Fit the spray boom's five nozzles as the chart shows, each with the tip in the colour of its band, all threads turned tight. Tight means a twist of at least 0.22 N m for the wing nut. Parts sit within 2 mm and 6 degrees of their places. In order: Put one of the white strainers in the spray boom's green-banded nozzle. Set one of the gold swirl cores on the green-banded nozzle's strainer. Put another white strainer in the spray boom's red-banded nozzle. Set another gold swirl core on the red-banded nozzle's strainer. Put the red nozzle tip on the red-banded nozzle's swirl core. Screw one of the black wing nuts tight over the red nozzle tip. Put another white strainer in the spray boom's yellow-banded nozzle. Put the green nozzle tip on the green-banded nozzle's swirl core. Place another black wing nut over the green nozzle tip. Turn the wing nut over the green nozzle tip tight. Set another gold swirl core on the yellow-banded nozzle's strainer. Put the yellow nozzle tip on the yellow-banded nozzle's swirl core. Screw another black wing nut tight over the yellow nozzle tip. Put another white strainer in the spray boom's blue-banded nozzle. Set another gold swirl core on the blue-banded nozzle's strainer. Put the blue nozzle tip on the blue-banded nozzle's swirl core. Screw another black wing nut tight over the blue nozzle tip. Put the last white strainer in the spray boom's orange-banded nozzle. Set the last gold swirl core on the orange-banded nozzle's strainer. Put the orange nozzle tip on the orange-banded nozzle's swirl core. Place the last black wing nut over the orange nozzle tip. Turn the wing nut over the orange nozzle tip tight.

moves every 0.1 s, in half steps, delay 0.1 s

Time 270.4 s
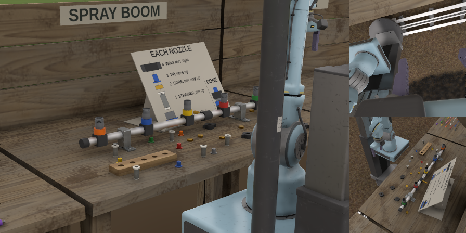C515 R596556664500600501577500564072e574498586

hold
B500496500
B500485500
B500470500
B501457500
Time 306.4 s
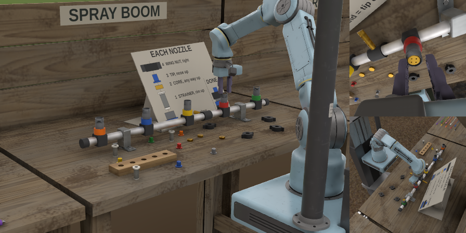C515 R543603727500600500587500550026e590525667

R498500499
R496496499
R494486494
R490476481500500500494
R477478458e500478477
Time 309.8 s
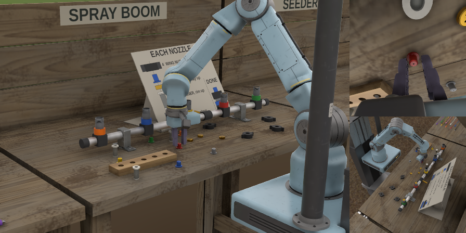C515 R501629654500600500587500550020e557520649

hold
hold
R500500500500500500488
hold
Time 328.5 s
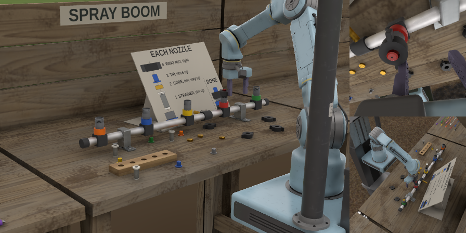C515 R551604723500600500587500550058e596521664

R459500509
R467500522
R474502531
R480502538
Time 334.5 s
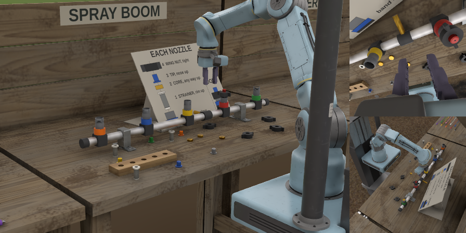C515 R526592715500600500587500550028e584521662

R436516412500500500500e471484473
R438524417e467490478
R438530417e464496481
R438536417e463502485
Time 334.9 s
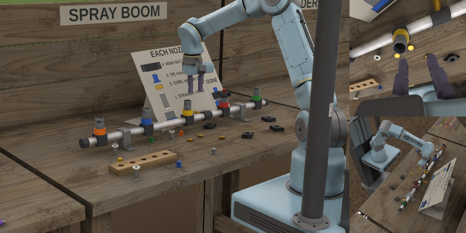C515 R514596698500600500587500550028e577517656

R441542420e459506490
R444552425e455510495
R448558431e454516499
R459558443e457520502
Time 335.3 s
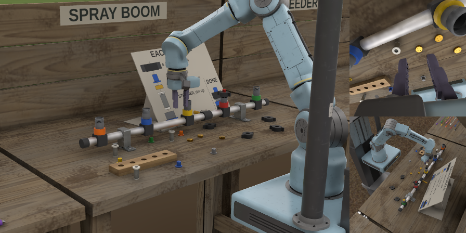C515 R501605681500600500587500550028e568518653

R468554457e463520504
R483542475e475516506
R491530488e485512505
R497514497e494506504
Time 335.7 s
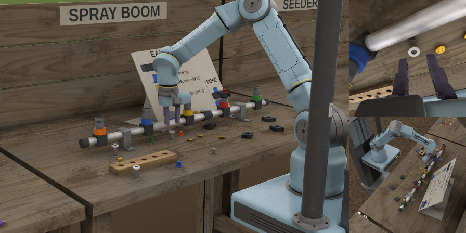C515 R494616671500600499587500550028e560522654

Re497502501
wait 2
R500500500
hold
R502500501
hold
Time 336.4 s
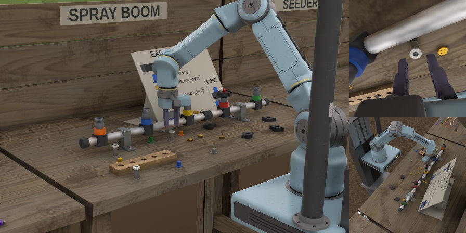C515 R494618671500600499587500550028e559523655

hold
hold
R500506500
R501512498
R501520498
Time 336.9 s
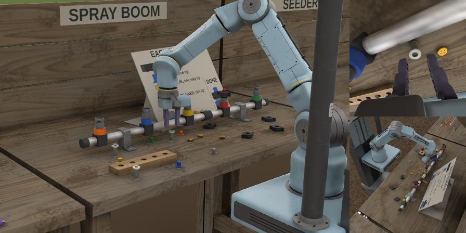C515 R494618671500600499587500550028e559523655

R503522499
R504520501
R505514504
hold
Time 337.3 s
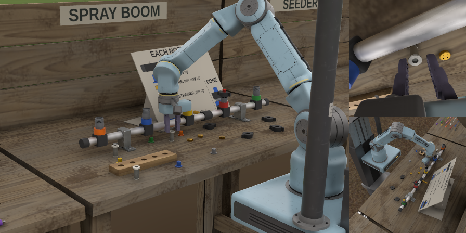C515 R494623671500600499587500550028e558525656

hold
R500500500502498501487
hold
R500500500500500500500
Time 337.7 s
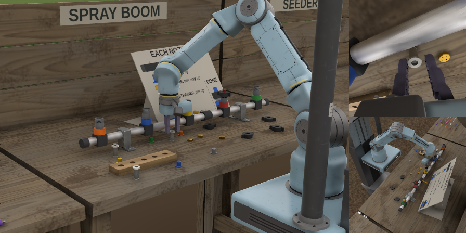C515 R495624671500600500586500550025e558525656

R500500500500500500492
R500498500500500500500
R500482500
R501462503
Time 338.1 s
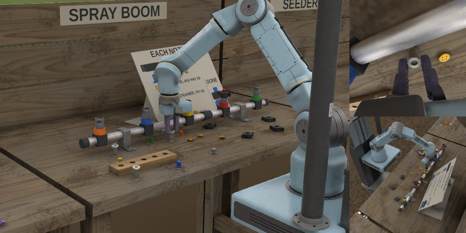C515 R495623671500600500586500550019e558525656

R506434513
R512414527e537472485
R523410544e541476491
R530414559e540480495
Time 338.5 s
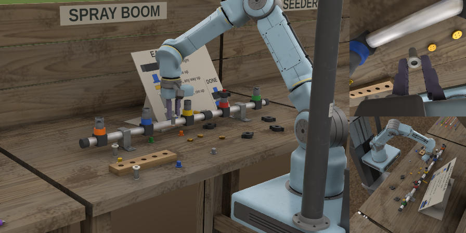C515 R496608675500600500586500550019e563520653

R535422570e535488502
R537434575
R535454570
R531468562
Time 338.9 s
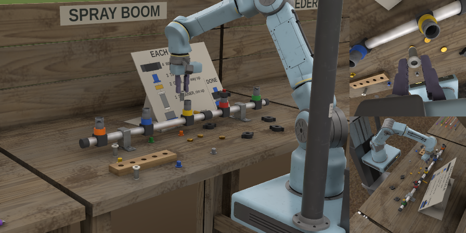C515 R504592690500600500586500551019e571517653

R521492543
R511508523
hold
R501504503
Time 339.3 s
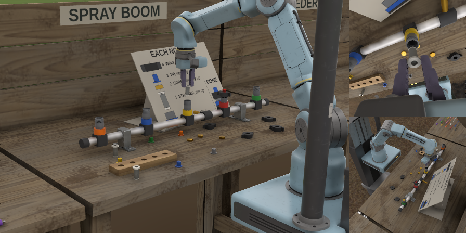C515 R508591698500600500586500551019e574518655

hold
hold
R501514498499500496500
R499528496500500494500
